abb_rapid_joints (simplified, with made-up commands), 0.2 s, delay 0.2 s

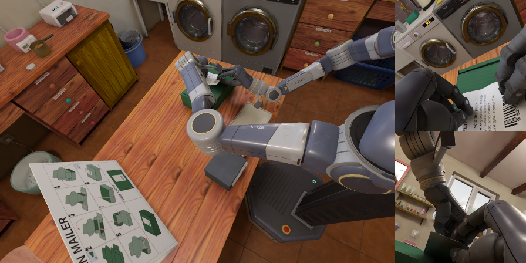R joints 42 39 -111 78 -94 -56 143, 573 -21 931, 87 37 -32, 35 -2 94, 0, tips 14 41 124, 23 53 124, 7 52 126, -10 43 56, -22 42 51. L joints 16 76 -88 48 107 -44 -42, 653 0 916, 7 -13 -99, -48 87 -14, 0, tips 15 -49 122, 25 -51 125, 4 -46 123, -10 -42 58, -21 -41 53. Torso joints 597. Base. Camera 200 472 1550, 39 -31 -87, -75 -65 -10
T_ROB_R: MoveAbsJ [42.0,39.1,-111.1,78.3,-93.6,-56.0,143.4], v10, fine, tool0;
T_ROB_R: g_MoveTo 0.0;
T_ROB_R: Set_thumb [14.3,40.6,123.6];
T_ROB_R: Set_index [23.0,52.7,124.4];
T_ROB_R: Set_middle [6.8,51.6,125.8];
T_ROB_R: Set_ring [-10.2,42.6,55.8];
T_ROB_R: Set_little [-21.9,42.0,50.8];
T_ROB_L: MoveAbsJ [15.8,75.8,-87.6,47.8,106.7,-44.4,-42.4], v10, fine, tool0;
T_ROB_L: g_MoveTo 0.0;
T_ROB_L: Set_thumb [15.2,-49.4,122.1];
T_ROB_L: Set_index [25.0,-50.6,124.8];
T_ROB_L: Set_middle [3.7,-45.6,122.7];
T_ROB_L: Set_ring [-10.0,-41.9,57.9];
T_ROB_L: Set_little [-21.5,-41.2,52.6];
Set_torso [596.8];
Set_base [0.0,0.0,0.0];

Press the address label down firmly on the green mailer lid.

T_ROB_R: MoveAbsJ [41.9,39.3,-110.7,78.6,-93.2,-55.6,143.2], v10, fine, tool0;
T_ROB_R: g_MoveTo 8.0;
T_ROB_R: Set_thumb [14.3,33.3,124.1];
T_ROB_R: Set_index [22.9,58.8,124.9];
T_ROB_R: Set_middle [6.9,59.6,125.7];
T_ROB_R: Set_ring [-10.7,42.1,56.3];
T_ROB_R: Set_little [-21.7,41.0,52.7];
T_ROB_L: MoveAbsJ [15.7,75.6,-87.7,47.7,106.7,-44.4,-42.5], v20, fine, tool0;
T_ROB_L: Set_thumb [18.3,-67.8,112.8];
T_ROB_L: Set_index [20.9,-40.1,120.4];
T_ROB_L: Set_middle [5.0,-38.7,118.6];
T_ROB_L: Set_ring [-10.0,-42.9,55.9];
T_ROB_L: Set_little [-21.7,-42.0,50.9];
Set_base [0.1,0.0,0.0];
